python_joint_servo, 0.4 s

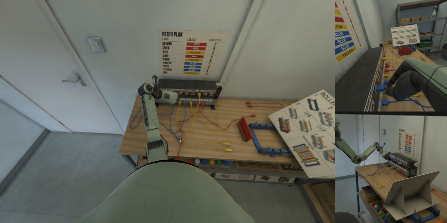R joints -16 32 88 -55 -103 118, 738 -20 163, 63 -23 -74, -34 -94 0, 0, tips 20 45 149, 23 64 151, 8 53 89, -14 48 79. Torso joints 644. Base. Head 2 51. Camera 106 3 768, 63 3 -78, 4 -100 0
arm.servo_j([-0.275, 0.560, 1.531, -0.965, -1.793, 2.068])
arm.gripper.move(0.000)
arm.move_thumb(0.020, 0.045, 0.149)
arm.move_index(0.023, 0.064, 0.151)
arm.move_middle(0.008, 0.053, 0.089)
arm.move_ring(-0.014, 0.048, 0.079)
torso.move(0.644)
base.move(0.000, 0.000, 0.000)
head.move(0.042, 0.890)

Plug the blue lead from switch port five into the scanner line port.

arm.servo_j([-0.270, 0.589, 1.477, -0.959, -1.777, 2.086])
arm.move_thumb(0.020, 0.053, 0.146)
arm.move_index(0.023, 0.056, 0.148)
arm.move_middle(0.008, 0.053, 0.084)
arm.move_ring(-0.014, 0.049, 0.075)
